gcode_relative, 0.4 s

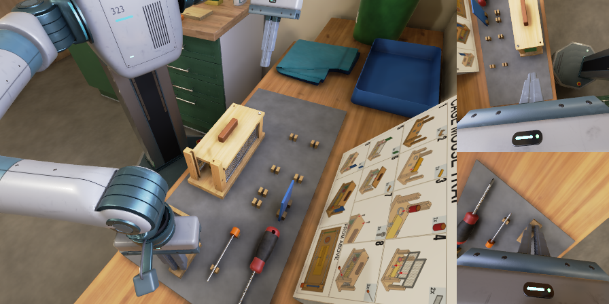R 691 -275 835, 0 0 -100, -62 -78 0, 8. L 437 214 995, 12 -32 -94, -93 -36 0, 0. Base. Camera 904 -269 1362, -55 38 -75, 63 78 -7

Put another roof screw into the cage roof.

T1 G91 G1 X-1.1 Y2.0 Z26.4 A0.0 B0.1 C0.6 S0.0
